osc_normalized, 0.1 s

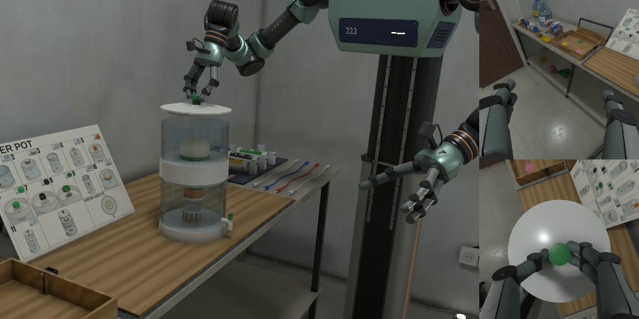R 450 -342 407, 36 -1 -93, -3 -100 -1, 24, tips 0 -22 144, 12 19 146, -12 19 146. L 565 294 317, 71 -44 -55, -54 -84 -2, 126, tips 0 75 145, 12 -74 147, -12 -74 147. Base. Camera 1351 649 597, -71 -65 -27, -68 73 5

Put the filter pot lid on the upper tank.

[0.000, -0.002, -0.004, 0.000, 0.000, 0.000, 0.85, 0.000, 0.000, 0.000, 0.000, 0.000, 0.000, 0.000, 0.000, 0.000, 0.000, 0.000, 0.000, 0.000, 0.000, 0.000, -1.00, 0.000, 0.000, 0.000, 0.000, 0.000, 0.000, 0.000, 0.000, 0.000, 0.000, 0.000, 0.000]
